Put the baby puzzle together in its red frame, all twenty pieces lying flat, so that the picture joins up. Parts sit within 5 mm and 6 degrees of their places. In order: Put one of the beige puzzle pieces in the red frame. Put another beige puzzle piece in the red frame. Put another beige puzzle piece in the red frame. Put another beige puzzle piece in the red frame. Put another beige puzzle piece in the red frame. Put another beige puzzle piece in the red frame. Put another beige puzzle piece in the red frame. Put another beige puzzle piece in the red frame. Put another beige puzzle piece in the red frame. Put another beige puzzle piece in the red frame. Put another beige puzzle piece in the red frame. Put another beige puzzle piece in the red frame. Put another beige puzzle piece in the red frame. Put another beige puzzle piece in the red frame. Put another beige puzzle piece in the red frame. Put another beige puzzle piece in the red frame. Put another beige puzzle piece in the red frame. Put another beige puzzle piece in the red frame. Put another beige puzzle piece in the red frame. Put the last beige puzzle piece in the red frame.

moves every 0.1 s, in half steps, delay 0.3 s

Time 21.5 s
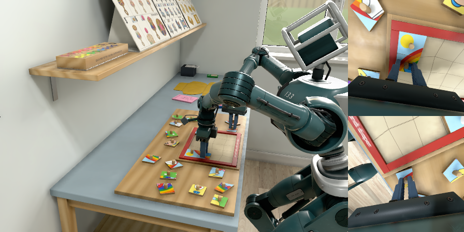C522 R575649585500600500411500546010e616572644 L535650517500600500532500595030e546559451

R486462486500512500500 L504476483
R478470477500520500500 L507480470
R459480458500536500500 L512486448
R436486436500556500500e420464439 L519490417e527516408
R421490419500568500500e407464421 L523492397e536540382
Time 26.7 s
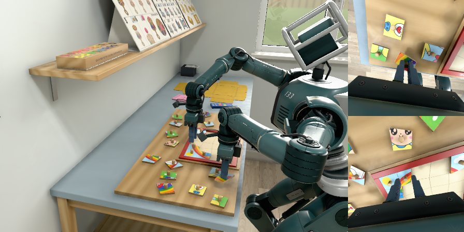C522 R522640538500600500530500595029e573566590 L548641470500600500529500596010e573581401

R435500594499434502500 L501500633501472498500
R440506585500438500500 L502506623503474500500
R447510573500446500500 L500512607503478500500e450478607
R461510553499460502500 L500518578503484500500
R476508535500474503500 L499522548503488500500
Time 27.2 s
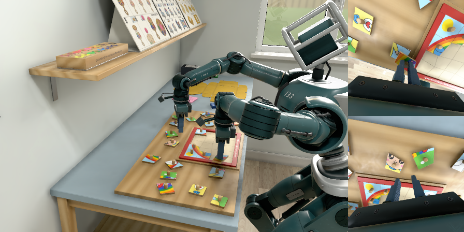C522 R507639560500600500479500598029e572575596 L548639500500600499507501600010e550567430

R489508517502486501500 L499526523
R496508505 L499524507500498500500
L500518500
L498510499
hold
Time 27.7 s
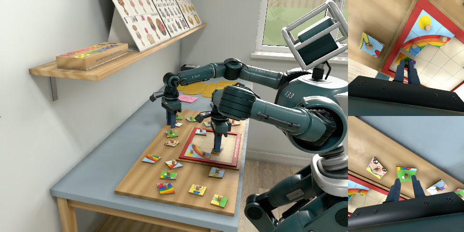C522 R500642570500600500453500588029e571579596 L548644515500600500495500600010e545567443

hold
hold
R501512498 L498502499500502500500
R503526500 L498504499500504500500
R503534500 L498508499
R502532501 L498512499
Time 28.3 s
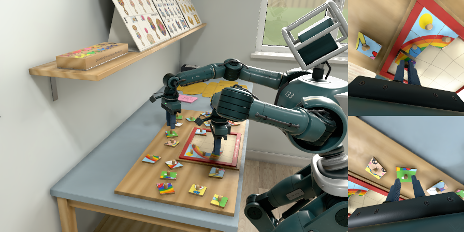C522 R500642570500600500453500588029e571580596 L548646515500600500495500600010e544568444

R500520500 L494510498
R500510500 L491506495
L493506496
R500502500 L497508497
L498508499
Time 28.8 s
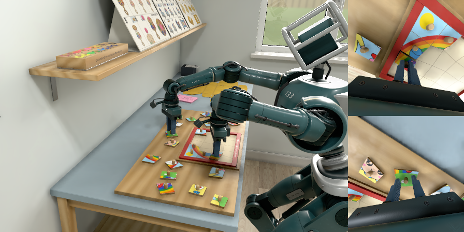C522 R501649570500600500453500589029e570583596 L547648514500600500497500600010e544569443

hold
hold
R500500500500500500470 L498502499500500500520
hold
hold
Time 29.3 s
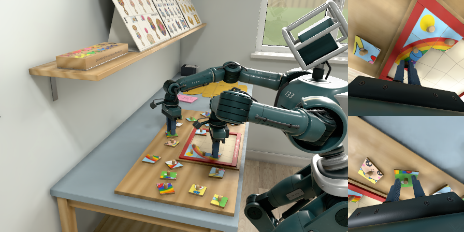C522 R501649570500600500453500589029e570583596 L546649514500600500497500600010e544570443

hold
hold
hold
R500498500 L500498500
R500484500 L500486500
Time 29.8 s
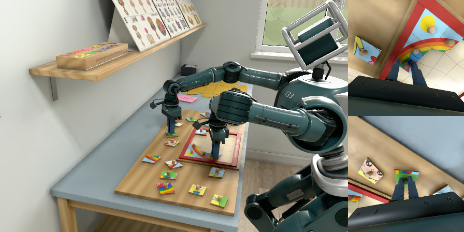C522 R501649570500600500453500588011e570583596 L546650514500600500497500600030e544570443

R500468500 L498474499
R504458495500502500500 L497470495
R512458489500504500500 L490472490
R522466479500506500500 L481478476
R534474466500510500500 L468482463
R558482439501518498500 L444486438
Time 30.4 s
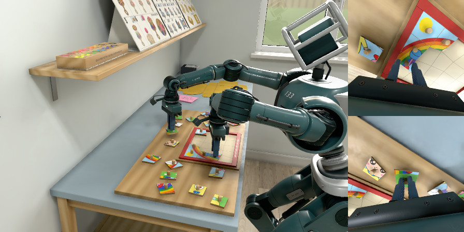C522 R501644570500600500454500589011e571580597 L546645514500600500497500600030e545568442

R581484414501526498500e517450504 L424488416e532512430
R594488402500530500500e517446496 L409490406e532514433
R596492403498530499500e513452485 L401490413e525516451
R596496403500530497500e509460474 L391494425
R595500404500530497500 L385498444
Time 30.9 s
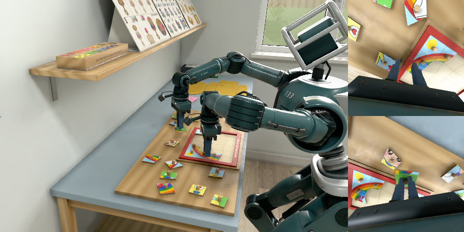C522 R515637555499600501469499595011e575567599 L532641498501600500497500600030e552570426

R596504403500530497500 L380502476
R593510406500530500500 L379504511
R584512414500528500500 L392506556
R572512425498524499500 L412510588
R553516445498518499500 L435512604
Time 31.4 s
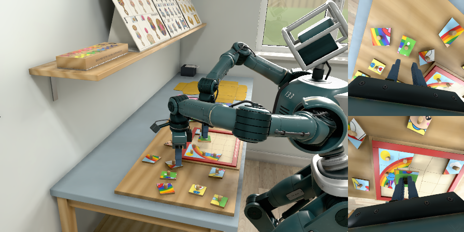C522 R540637529500600500496500600011e577558589 L503640484501600500497500600030e548574430

R535522464500510500500 L454510600
R517524483500504500500 L473508576
R504524495 L485508553
R500518500 L493508528
R500510500 L498508512
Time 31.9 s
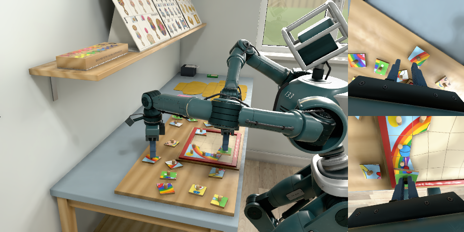C522 R555641513499600500512500599011e576556578 L484642505501600500497500600030e539579457

hold
hold
hold
R498500499502500507500 L500512503
R498502499504500514500 L500526503
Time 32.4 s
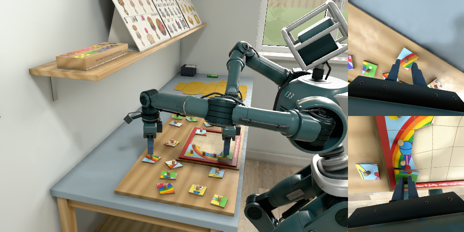C522 R555645513500600500512500599011e576557578 L482643510501600500497500600030e538580461

R501506498504500511500 L502534501
R501510498 L500532500
R501510496 L500522500
R504506493 L500510500
R504504493498500496500
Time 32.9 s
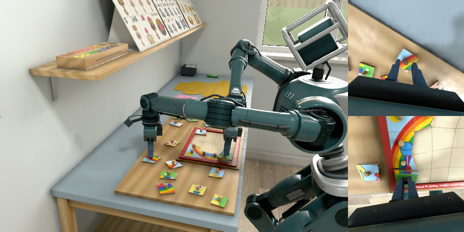C522 R555645513493600502512499599011e577555575 L483649510500600500497500600030e538583461

R503506497496500492500 L500502500
R501508498496500489500
R501510498498500490500
hold
hold
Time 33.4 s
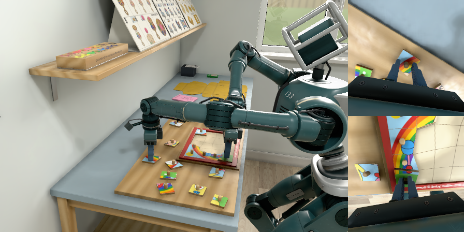C522 R555647512497600501512500599011e575558576 L482651510500600500497500600030e538584461

hold
hold
R501502498498500499519 L500500500500500500470
hold
hold
hold
